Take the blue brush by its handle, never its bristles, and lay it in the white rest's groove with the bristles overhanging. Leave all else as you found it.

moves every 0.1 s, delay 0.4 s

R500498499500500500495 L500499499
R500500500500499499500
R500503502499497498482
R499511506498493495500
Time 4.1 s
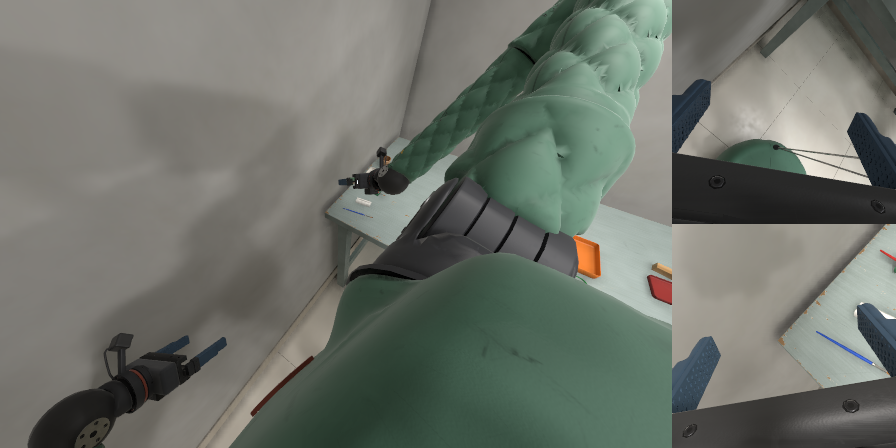C551 R514639409458561568591522536110e613506374 L418653281533567566593465489110e393660126

R499519510496488491487
R500525512495485489500
R500526512494484489486
R501527510494484489500
R501526508495485489487
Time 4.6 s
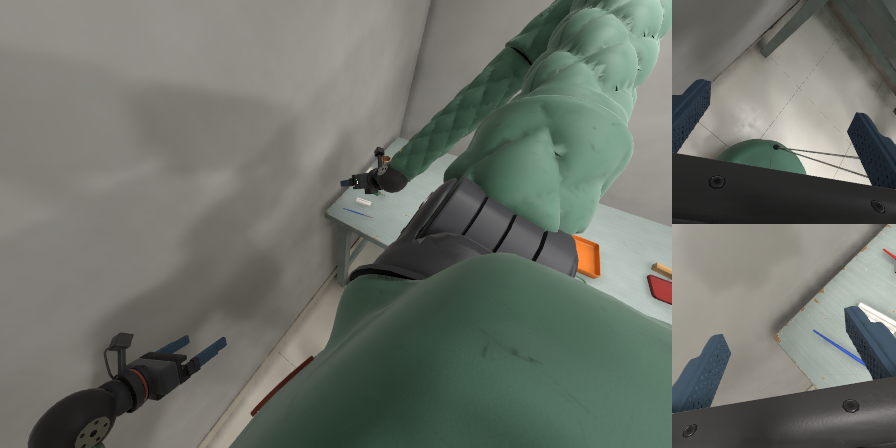C551 R514643412457564563589518542082e612506375 L418653281533567566593465489110e393660127

R501527507495485489500
R501528506495485489486e475508520
R501528505495485489500e475510520
R500525504495486490500e473509519
R500523504495487490490e468506520
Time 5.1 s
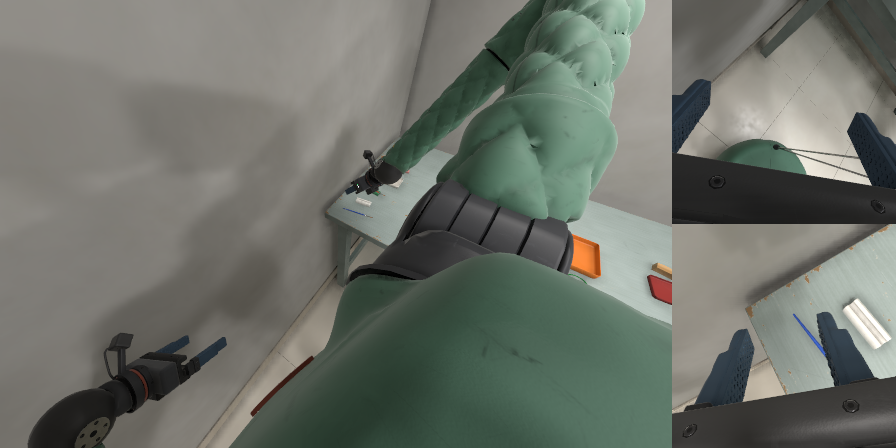C551 R514658417456579544577507564052e604507382 L418653280533567566593465489110e393660126

R500522503495487491500e462504521
R499521502496488491500e458503521
R498519501496489492500
R498517501497490493500
R498513501498492494500
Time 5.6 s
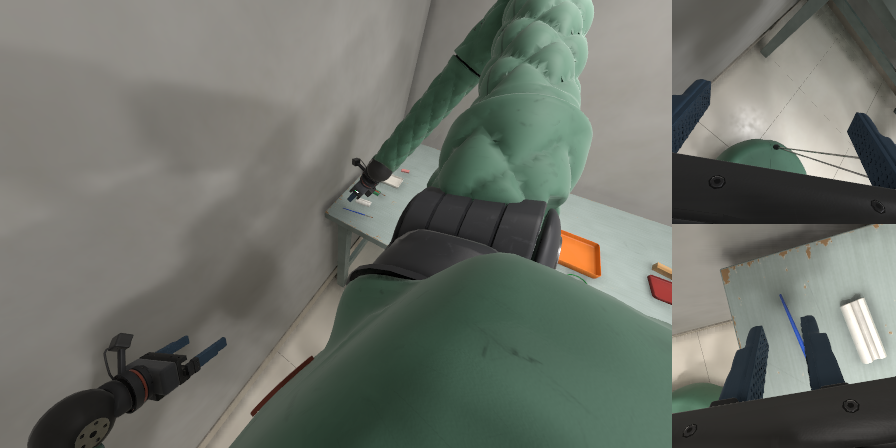C551 R514672420463589525558501581028e592510391 L418652280533567566593465489110e393660126

R499508498498495496500
R500503498
hold
R501498499
hold
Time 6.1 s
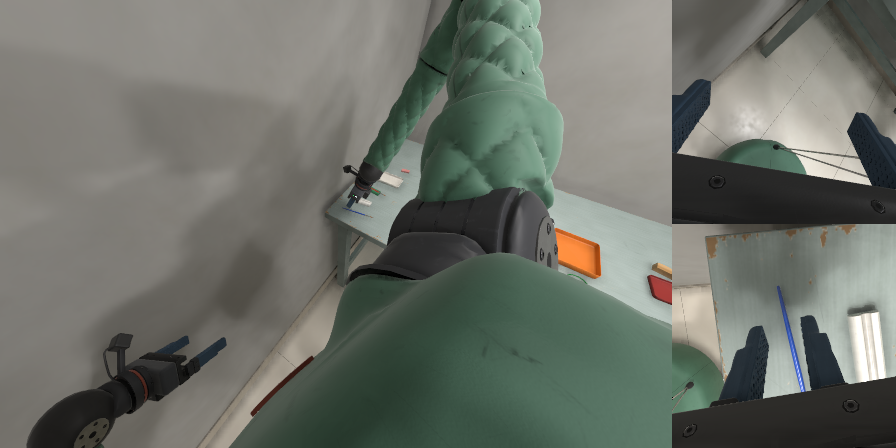C551 R513682422471595514543499590028e572511400 L419652280533567566593465489110e393660126

hold
hold
hold
R502496498
hold
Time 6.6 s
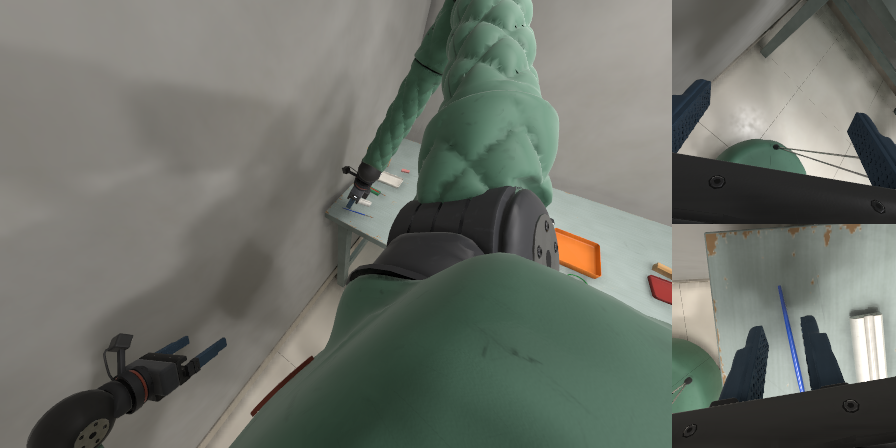C551 R513683422472595513542500591028e568511401 L419652280533567566593465489110e393660126

hold
hold
hold
R499502500500500500497
R498506500500500500493
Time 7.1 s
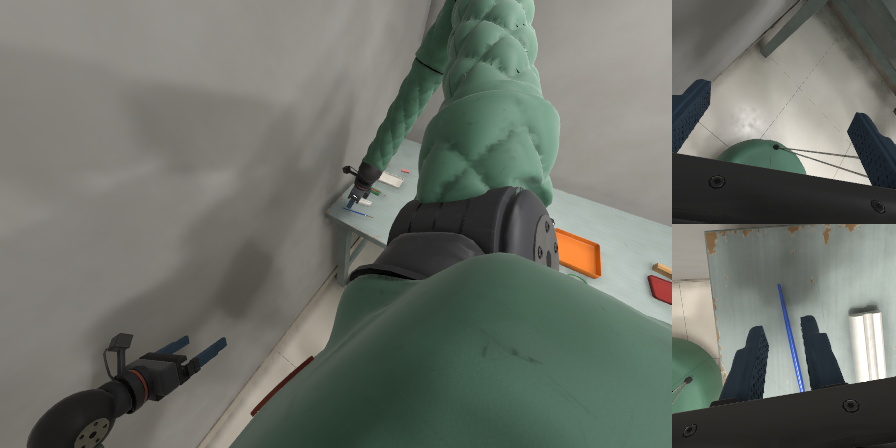C551 R513682421472595513542500591028e569511401 L419652280533567566593465489110e393660126

R497512501
R496515502501499500497
R497515501
R499512499500500500500
R500507499
R500503499
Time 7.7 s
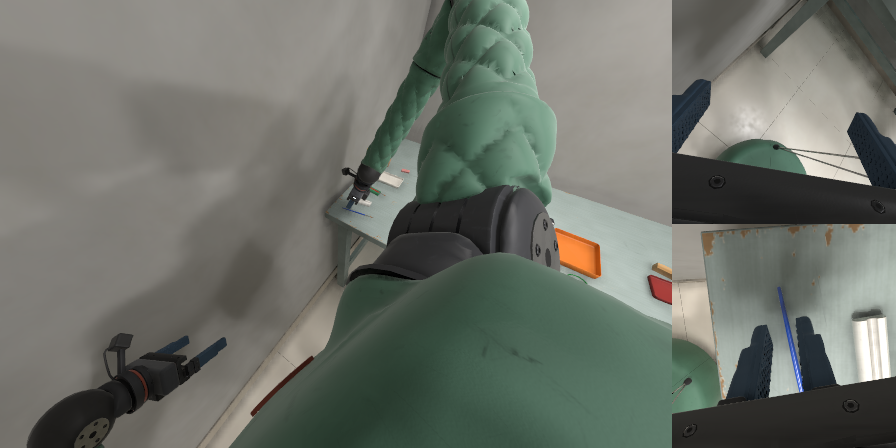C551 R512684422472595513542500591021e568514402 L419652280533567566593465489110e393660126

hold
hold
R500498499500500500482
hold
hold
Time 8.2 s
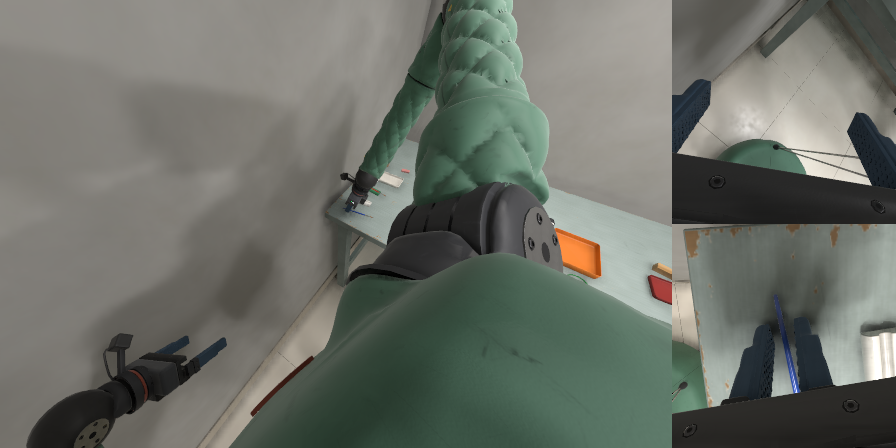C551 R511692422472595513542500591018e567520404 L419652280533567566593465489110e393660126

hold
hold
hold
hold
hold
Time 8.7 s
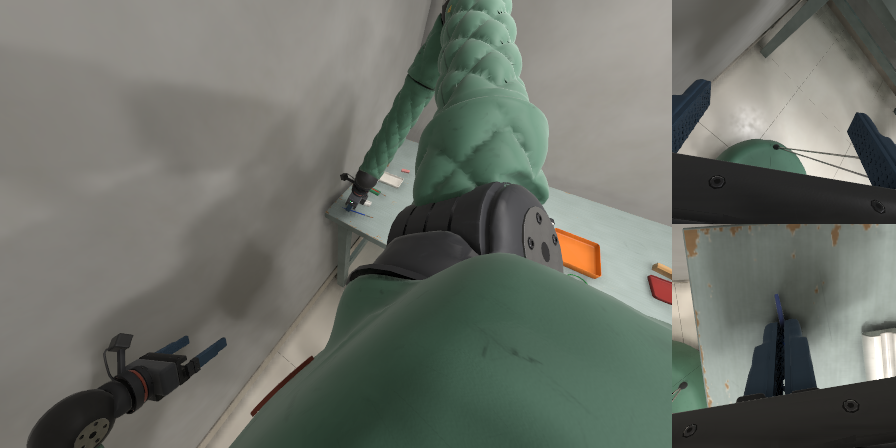C551 R511692422472595513542500591004e567520404 L419652280533567566593465489110e393660126

R500498498
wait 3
R500494499
R501488500
R502480503500501500500
R504474507500502500500
R506477512500502500500
R507484515501502500500
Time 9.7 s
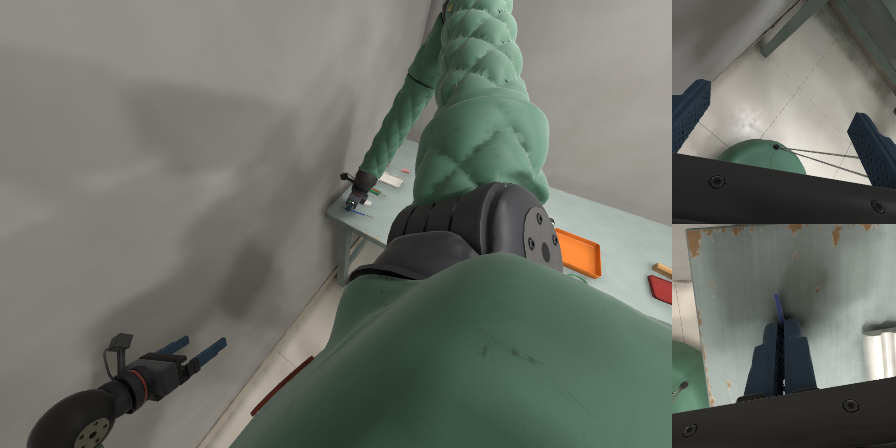C551 R511691422472595513542500591004e567520404 L419652280533567566593465489110e393660126

R506494512
R504498509500501500500
R503500504
hold
hold
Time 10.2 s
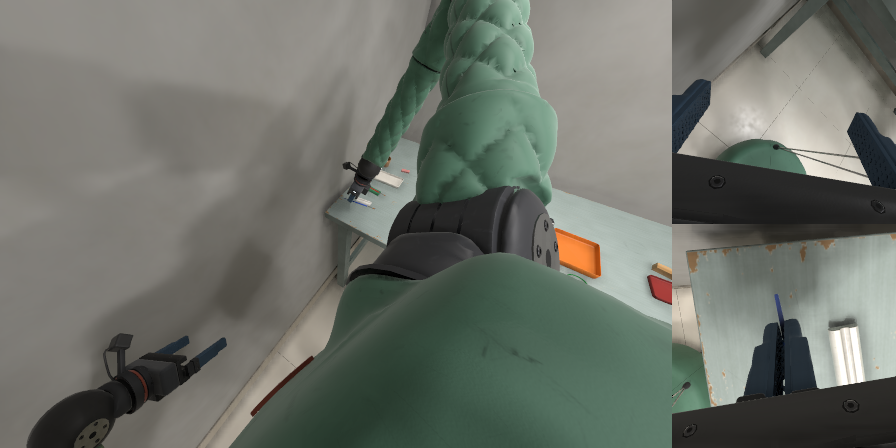C551 R513682427472595514544500590004e567510402 L419652280533567566593465489110e393660126

hold
hold
R503498506
R506499514
R509503520
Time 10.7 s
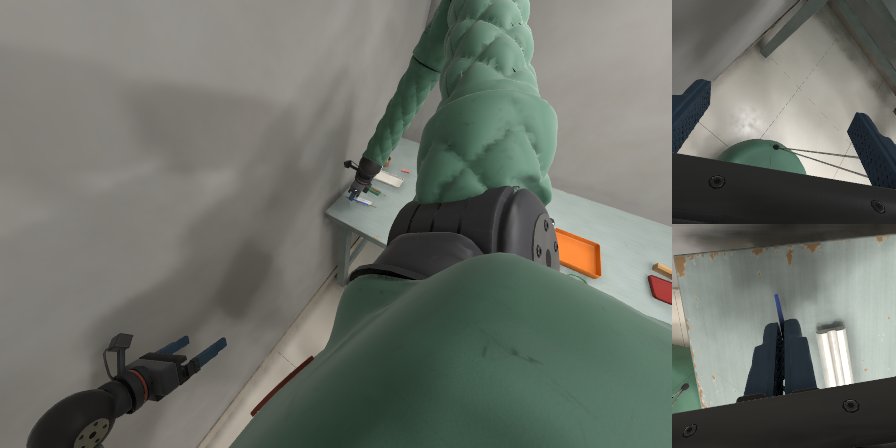C551 R514682430472595514545500589004e567510401 L419652280533567566593465489110e393660126

R509508520
R507512514
R504514505
R501510500
R500505499
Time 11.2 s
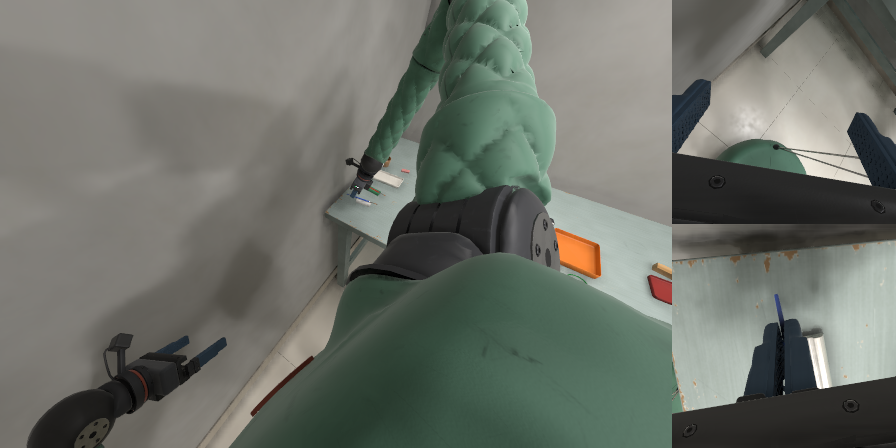C551 R517683436472595514545500589004e566511402 L419652280533567566593465489110e393660126

R500501499
hold
hold
hold
R500498499500499500520
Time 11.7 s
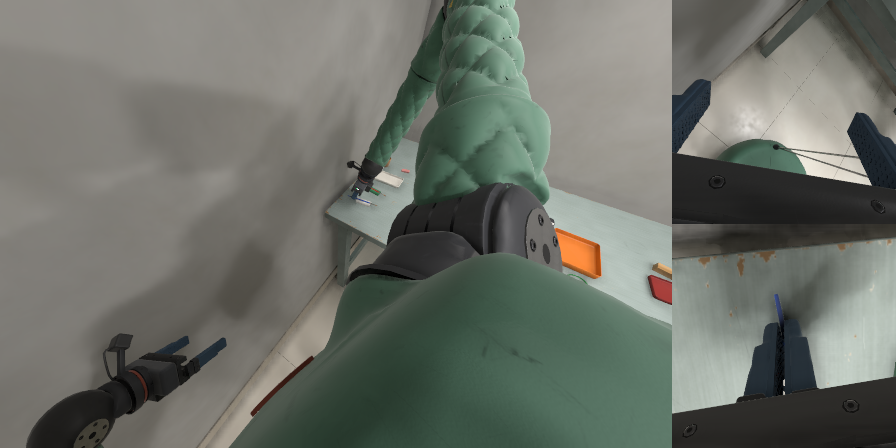C551 R518689439472595514545500589004e567518403 L419652280533567566593465489110e393659125

hold
hold
hold
R501494498500501500508
R501488498
R501477498501500500523
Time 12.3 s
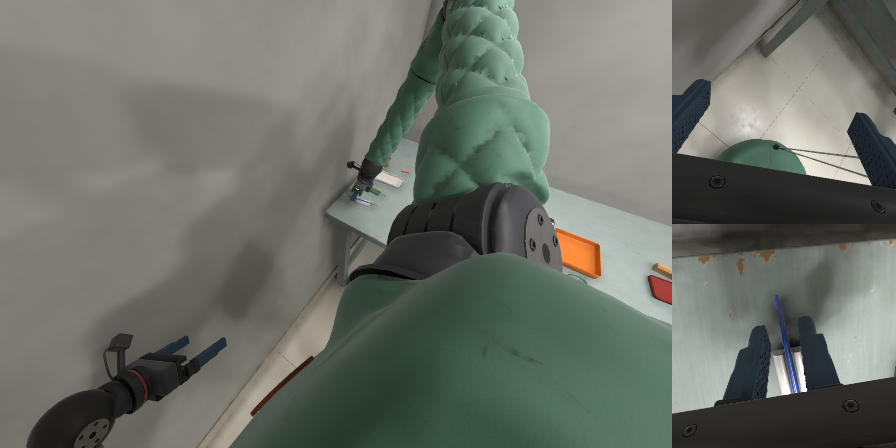C551 R518690439472595514544500590024e567518404 L419652280533567566593465489110e393660126

R503464497
R505457496500500500518
R506460496
R506469496
R505478497
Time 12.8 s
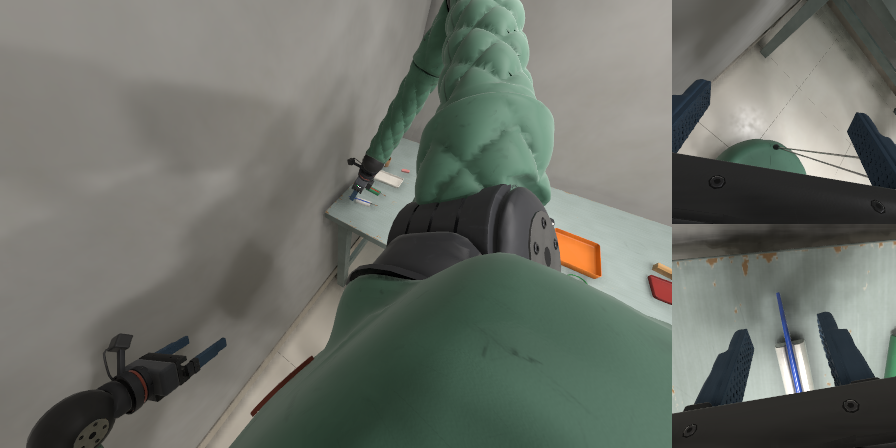C551 R519683438472595514545500589055e567514402 L419652280533567566593465489110e393659125

R503487498
hold
R501498499
hold
hold
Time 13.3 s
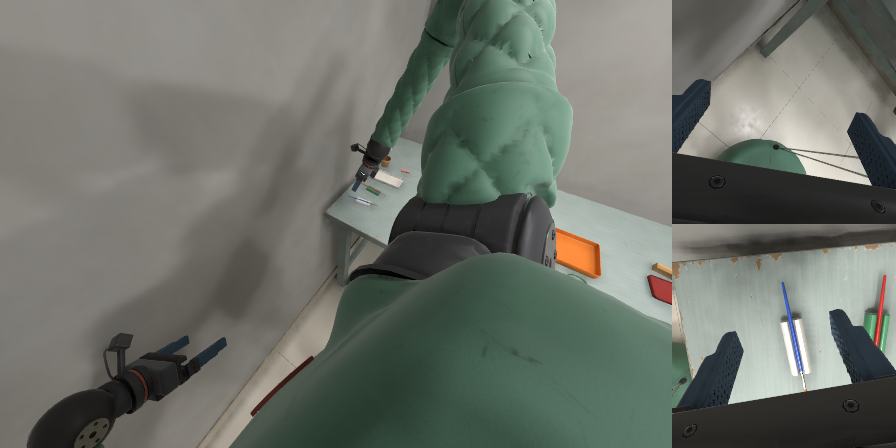C551 R521668438472595514545500589070e568498396 L419652280533567566593465489110e393660126

hold
hold
hold
hold
hold
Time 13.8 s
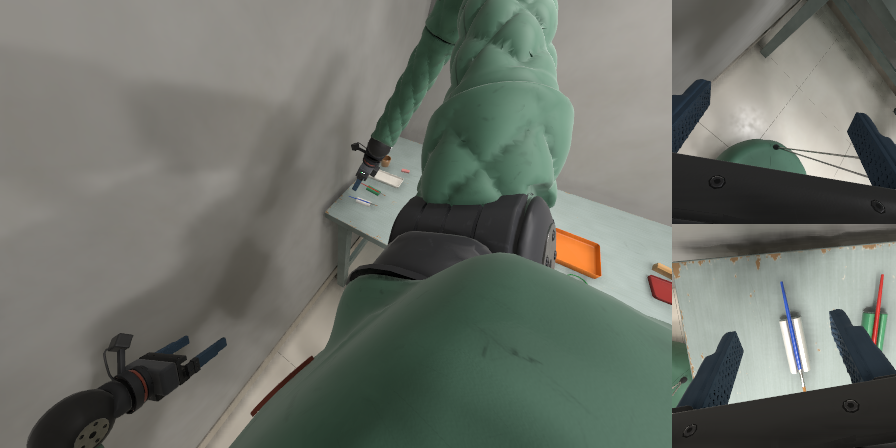C551 R521667437472595514545500589070e568497395 L419652280533567566593465489110e393660126

hold
hold
hold
hold
hold
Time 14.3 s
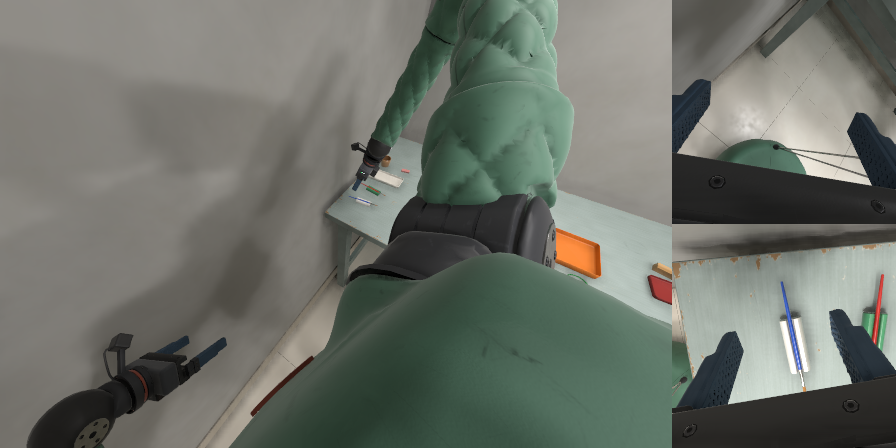C551 R521667437472595514545500589070e568497395 L419652280533567566593465489110e393660126

done
